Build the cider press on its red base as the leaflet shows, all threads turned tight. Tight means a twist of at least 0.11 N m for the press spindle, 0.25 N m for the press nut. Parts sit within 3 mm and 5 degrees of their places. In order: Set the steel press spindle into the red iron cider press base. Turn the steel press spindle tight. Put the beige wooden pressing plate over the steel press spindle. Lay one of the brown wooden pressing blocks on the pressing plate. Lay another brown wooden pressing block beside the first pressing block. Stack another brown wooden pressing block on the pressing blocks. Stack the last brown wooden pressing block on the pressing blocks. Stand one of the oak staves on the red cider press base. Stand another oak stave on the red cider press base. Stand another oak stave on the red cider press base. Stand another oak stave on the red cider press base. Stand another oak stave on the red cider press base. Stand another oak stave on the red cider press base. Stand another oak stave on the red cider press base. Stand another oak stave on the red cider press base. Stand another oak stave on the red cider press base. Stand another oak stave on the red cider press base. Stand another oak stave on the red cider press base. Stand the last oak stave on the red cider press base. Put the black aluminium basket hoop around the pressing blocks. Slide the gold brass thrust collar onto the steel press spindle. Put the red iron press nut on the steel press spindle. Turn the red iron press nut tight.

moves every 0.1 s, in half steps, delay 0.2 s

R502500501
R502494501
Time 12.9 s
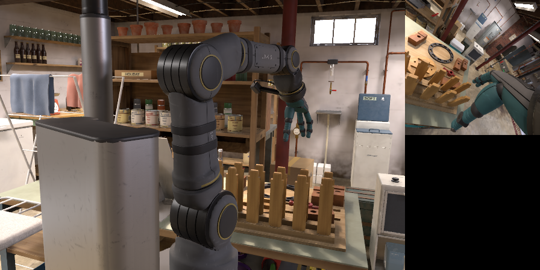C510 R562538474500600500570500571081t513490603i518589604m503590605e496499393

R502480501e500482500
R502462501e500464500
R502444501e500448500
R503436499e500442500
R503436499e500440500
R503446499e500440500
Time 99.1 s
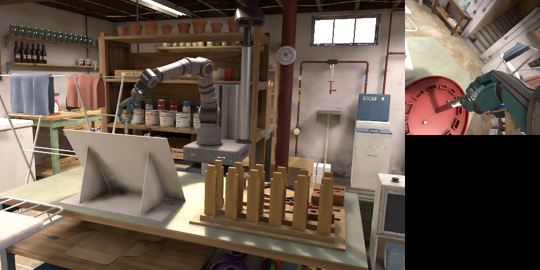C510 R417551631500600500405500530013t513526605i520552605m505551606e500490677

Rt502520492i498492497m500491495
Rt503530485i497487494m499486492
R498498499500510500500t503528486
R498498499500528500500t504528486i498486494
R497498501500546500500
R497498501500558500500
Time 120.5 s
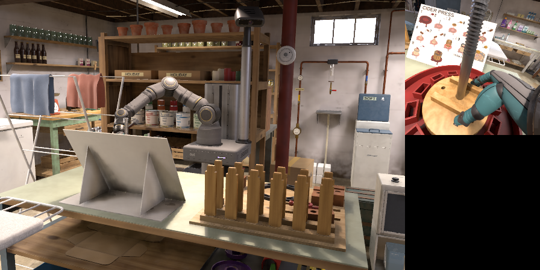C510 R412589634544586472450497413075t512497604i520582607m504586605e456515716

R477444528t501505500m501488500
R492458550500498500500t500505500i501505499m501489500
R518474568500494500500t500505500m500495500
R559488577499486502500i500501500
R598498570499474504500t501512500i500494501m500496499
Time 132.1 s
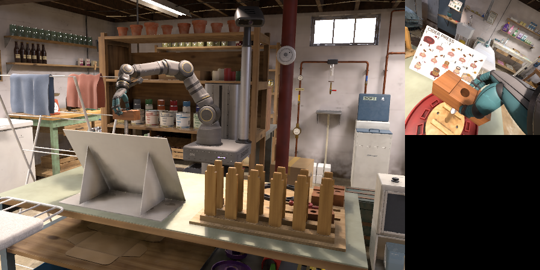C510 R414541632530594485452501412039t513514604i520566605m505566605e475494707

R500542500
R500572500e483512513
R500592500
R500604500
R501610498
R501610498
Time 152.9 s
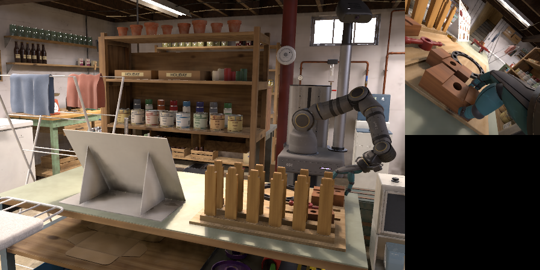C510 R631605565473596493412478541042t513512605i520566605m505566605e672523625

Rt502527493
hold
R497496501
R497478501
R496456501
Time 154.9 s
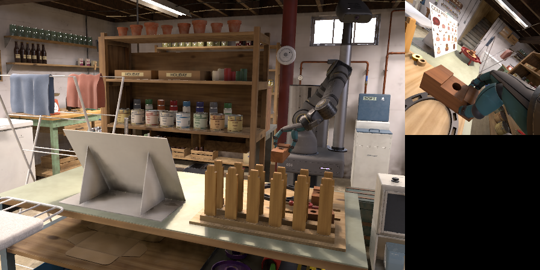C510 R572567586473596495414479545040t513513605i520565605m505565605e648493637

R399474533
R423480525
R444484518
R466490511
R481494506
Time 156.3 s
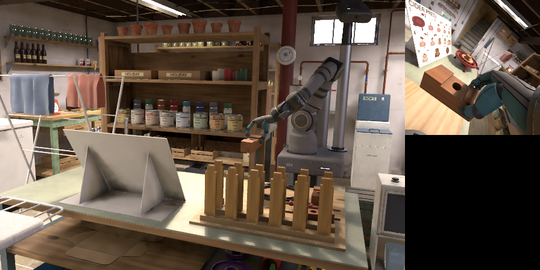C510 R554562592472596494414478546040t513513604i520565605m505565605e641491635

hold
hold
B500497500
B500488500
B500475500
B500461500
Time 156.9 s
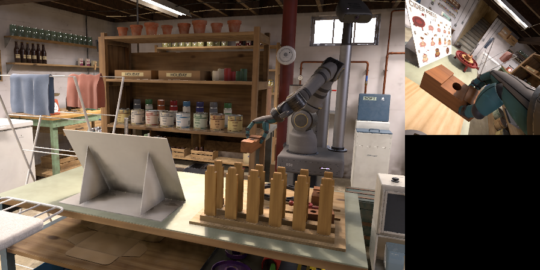C510 R552562593472596495414477546040t513513604i520565605m505565605e640491636

B500450500
B500442499
B499437499
B499435500
B500437500
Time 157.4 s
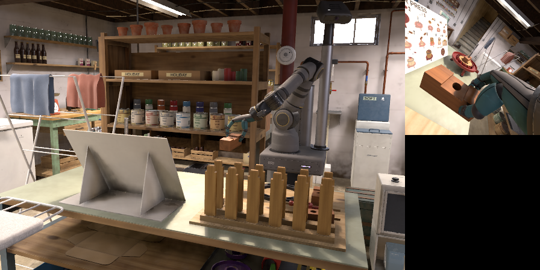C510 R528562602472596495414478546040t513513604i520565605m505565605e615491645

Rt501528492 B500441500
B500449500
B500459500
B500472499
B500486499
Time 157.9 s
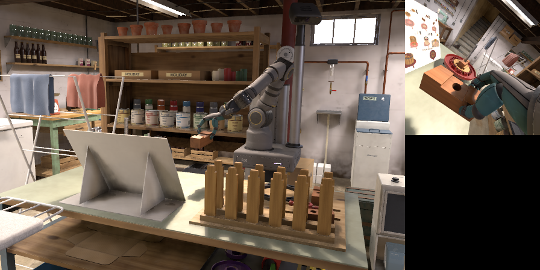C510 R501562613472596494414478546040t512513604i520565605m505565605e589491656

hold
R505498498
hold
hold
R476490508
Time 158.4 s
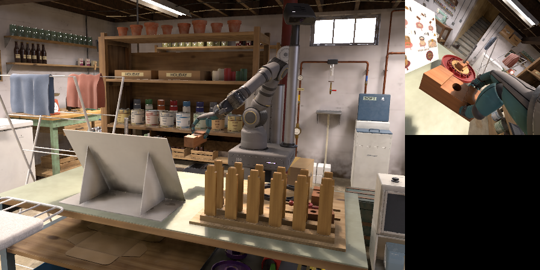C510 R498562614472596495414478546040t512513604i520565605m505565605e586491657

R450478516
R411460529
R379446541500502500500
R354436549
R342430555500504500500t504528493
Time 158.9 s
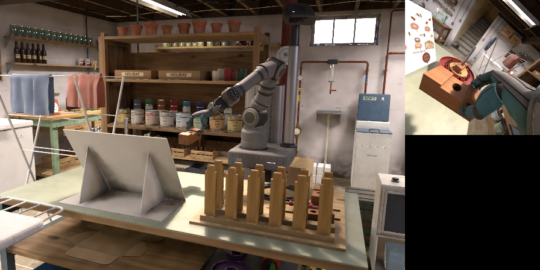C510 R485557618472596495414478547040t512513604i520565605m505565605e580490657

R335426557499504502500
R334424559499504502500
R332424558499504502500
R332424558499504502500
R337430556499504502500
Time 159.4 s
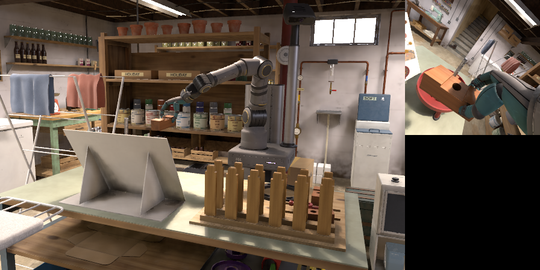C510 R454543629473596496416478549040t513513604i520565605m505565605e563491652

R347436553
R368446548
R388456540
R414466531497500501500
R439476521
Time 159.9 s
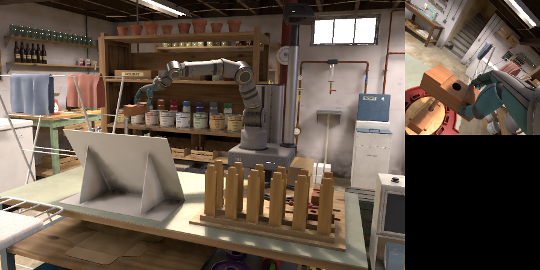C510 R427531639472596497417478551040t513513604i520565605m505565605e541498649

R464486512
hold
hold
R498498499
hold
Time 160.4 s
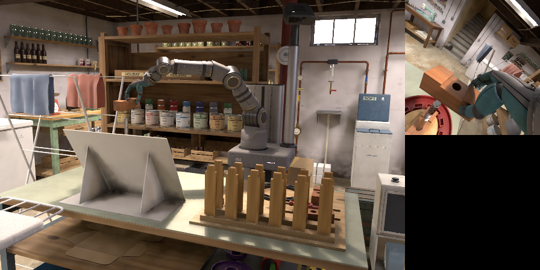C510 R421529641472596496417478551040t513513604i520565605m505565605e533502650

hold
hold
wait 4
R500514494496500501500
R500532489489498500500
R499544485487498500500
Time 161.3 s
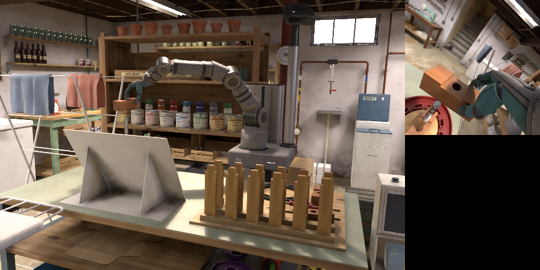C510 R421530640472596495417478551040t513513604i520565605m505565605e533502650

R499548485487498500500
R500542489490498498500
R500536494494498500500
R501526496
R501520498
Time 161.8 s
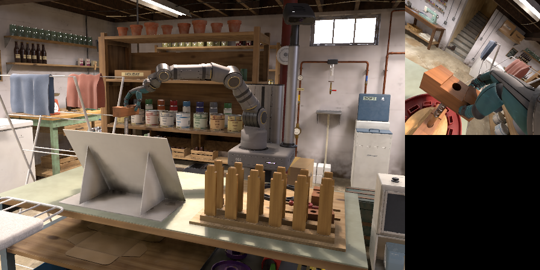C510 R421538638472595488416482551040t513513604i520565605m505565605e534502649

R500514500
hold
R500502500
hold
hold
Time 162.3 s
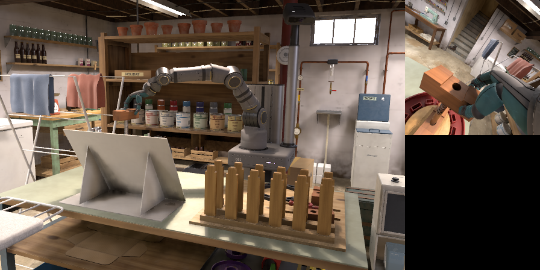C510 R421541638472595488416482551040t513513604i520565605m505565605e534502649

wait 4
R502518501
R502544501
R502574501
R500596500
R500608500
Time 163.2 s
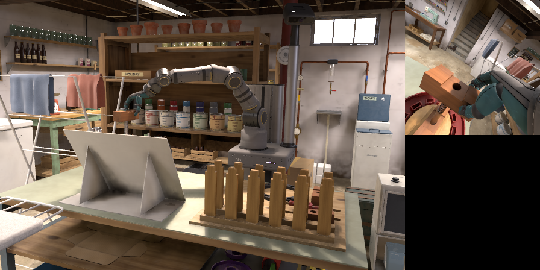C510 R421544638472595488416482551040t513513604i520565605m505565605e534503648

R501610498
R500600500
R502586501
R502568501
R502554501
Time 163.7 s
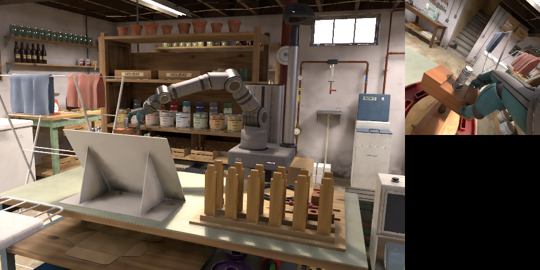C510 R421564638472595488416482551040t513513604i520565605m505565605e533507643

R500540500
R500530500
R500518500
hold
hold
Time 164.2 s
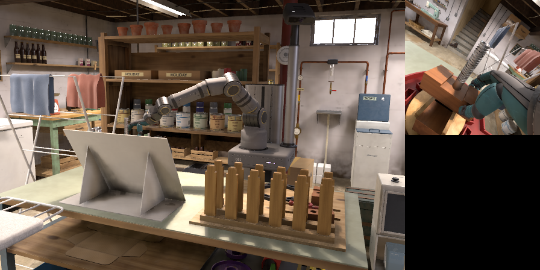C510 R421574638472595488416482551040t513513604i520565605m505565605e531510641

hold
hold
R500502500
R501504498t502522495i499490498m500491498
R501506498t500508499i500496500m500497500
Rt500499500i500501500m500501500
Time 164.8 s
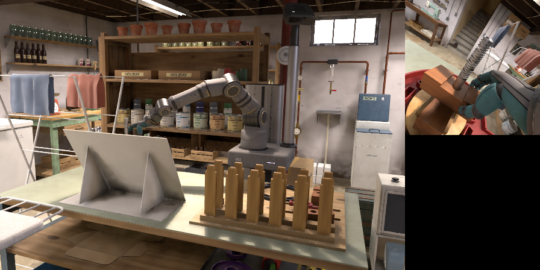C510 R421575638472595488416482551040t513512604i520565605m505565605e531511641

Rt500499500i500501500m500501500
R500500500t500498500i500502500m500502500
Rt500498500i500502500m500502500
Rt500494500i500505500m500505500
Rt500493500i500508500m500508500
Rt500495500i500505500m500505500
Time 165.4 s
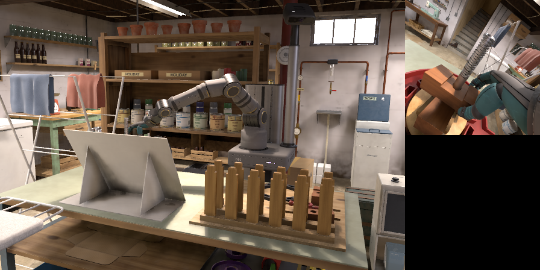C510 R421576638472595488416482551047t513509604i520568605m505568605e531511641

Rt500498500
hold
hold
R500498500
hold
Rt500501500
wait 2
R501476503
R504454506
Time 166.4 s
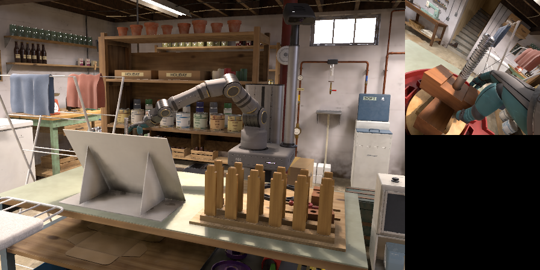C510 R421576638472595488416482551057t513504604i521574605m505574605e531511641

R514440514
R528442517
R549456499502498501500
R570472472504494501500
R597490437507484505500
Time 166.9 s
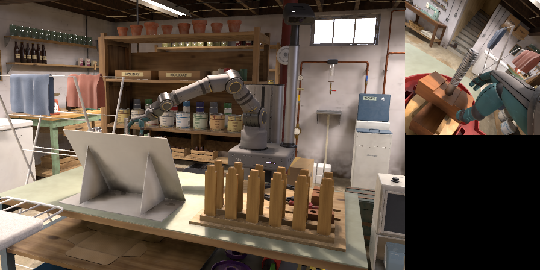C510 R425566640472595488416482551057t513504604i521574605m505574605e536505643

R619500411510472508500
R636512396514460509500
R642520390517452512500
R645526387519446513500
R645530387522442516500
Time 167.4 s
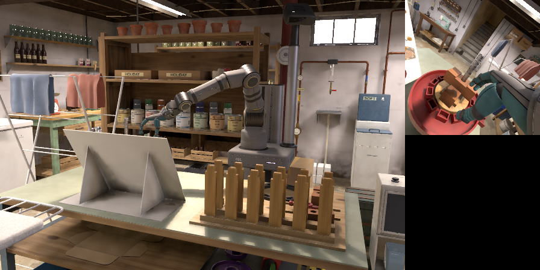C510 R446566624469594489409474533057t513504604i521574605m505574605e557500639

R646530385522440516500
R643532386522438516500
R643530386520440516500
R643532388520442516500
R637530392516450514500
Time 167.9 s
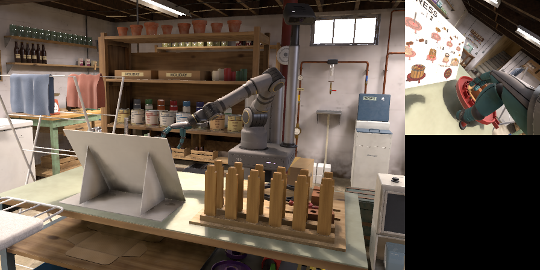C510 R474572602463592488408462492057t513504604i521574605m505574605e582505635

R628528400515458512500
R610524412510470508500
R592522427507480505500
R569516444504488501500
R549512458
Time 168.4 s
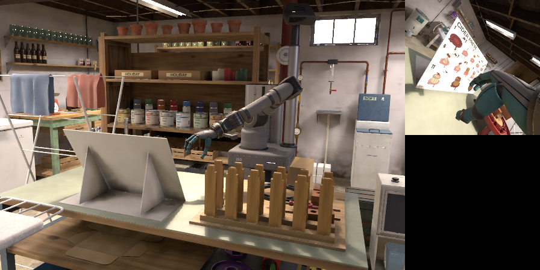C510 R499578582459590486417457463057t513504604i521574605m505574605e600514637

R528506476
R515504488
hold
hold
R498500499
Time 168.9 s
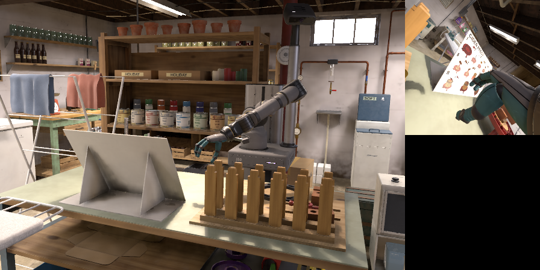C510 R505579578460590486418457462057t513504604i521574605m505574605e603516638

hold
B500501500
B500510500
B500524501
B500535502
B500534502
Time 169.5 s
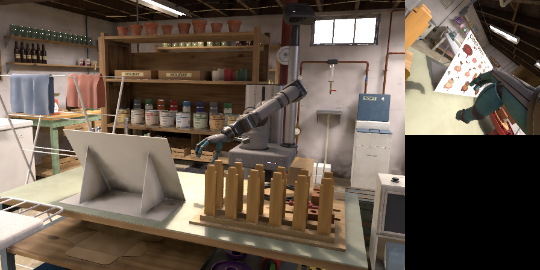C510 R508579577460591486418458462057t513504604i521574605m505574605e607516636

B500523501
R493500502500500500500
hold
hold
hold
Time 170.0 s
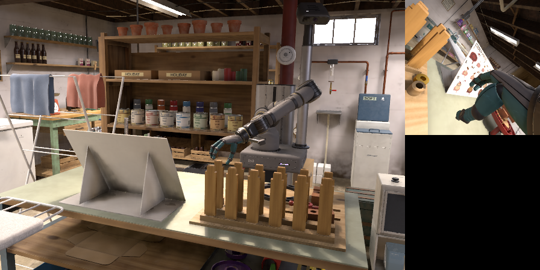C510 R518579573460590486418457461057t513504604i521574605m505574605e616516633

hold
hold
hold
R516494486
R536488471500498500500
R568478446503492503500
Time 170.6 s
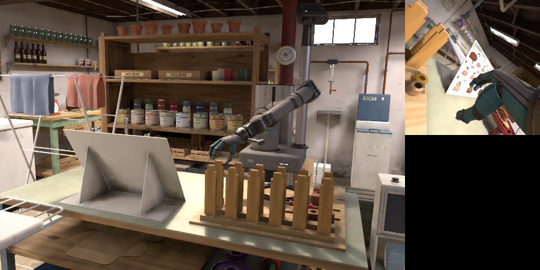C510 R519579572459590486418457461057t513504604i521574605m505574605e616516633

R596472424507484505500
R618468409510472508500
R630470400514464509500
R636476396515454512500
R638486395516448514500
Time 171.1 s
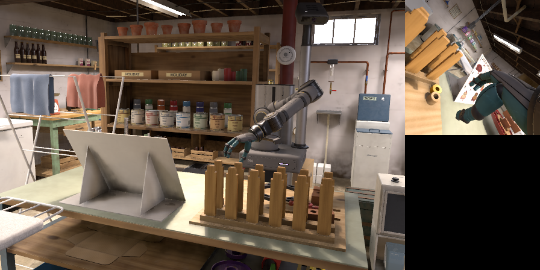C510 R536574559458589485425457450057t513504604i521574605m505574605e621516637

R640498395518444515500
R641510394520440516500
R640524395520440516500
R637536397520440516500
R634548400518444515500
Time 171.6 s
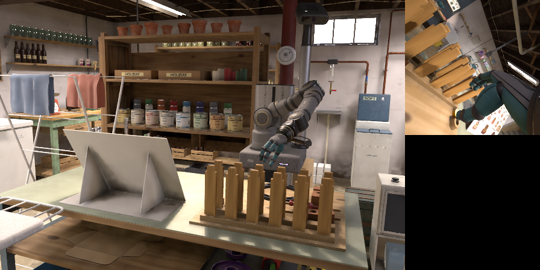C510 R566574536455587480457459420057t513504604i521574605m505574605e622517638

R629558402516448514500
R619566407515456512500
R607566415512464509500
R589560426509474505500
R572552437
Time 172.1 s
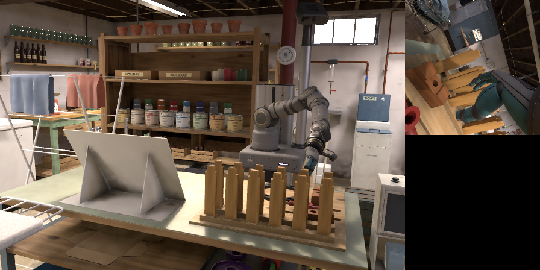C510 R588584519454585476485465407057t513504604i521574605m505574605e619526629

R552540451502490501500
R536530464
R520518480
hold
hold
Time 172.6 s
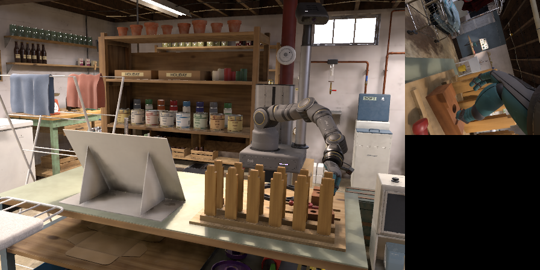C510 R599592509454585474493467406057t513504604i521574605m505574605e615536622

hold
R498500499
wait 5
R496498501
hold
hold
R497498501
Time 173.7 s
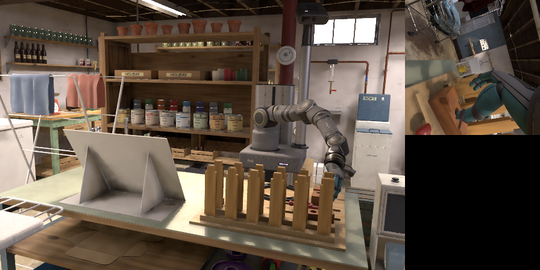C510 R600592509454585474493467406057t513504604i520574605m505574605e615537621

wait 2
R493516495500502500500
R489532490
R486546486
R490550488
R494550494
